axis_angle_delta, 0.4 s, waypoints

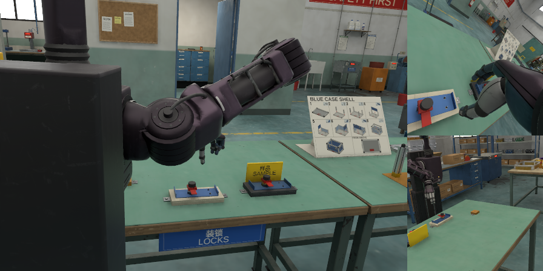R 455 -236 159, 16 -5 -99, 85 -51 16, 55, tips 13 6 105, 20 73 105, 5 73 105, -8 34 55, -17 33 50. Base. Camera -447 -227 504, 95 1 -30, 3 -100 5

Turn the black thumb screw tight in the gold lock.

position: -1.0 -3.8 3.3; rotation: -0.29 -0.20 0.94 29.1; gripper: 5.5; thumb: 0.0 0.0 0.0; index: 0.0 -0.1 0.0; middle: 0.0 -0.1 0.0; ring: 0.0 0.0 0.0; little: -0.1 0.0 -0.1
base: 0.0 0.0 0.0
